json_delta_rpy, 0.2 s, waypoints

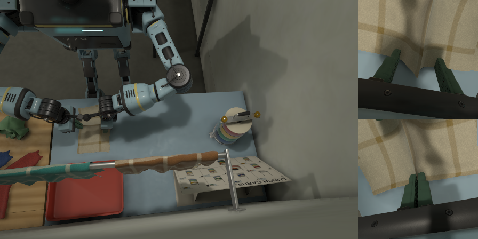R 441 -78 54, -1 25 -97, 100 2 0, 2. L 436 37 44, 0 -24 -97, -100 -3 0, 60. Base. Camera 832 252 1106, -35 13 -93, 9 99 10

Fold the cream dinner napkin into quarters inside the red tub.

{"right": {"position": {"x": 0.2, "y": -0.1, "z": -0.2}, "grip": 0.00}, "left": {"position": {"x": 0.8, "y": -2.1, "z": -10.0}}, "base": {"forward": 0.1, "left": 0.1, "turn_left": 0.0}}
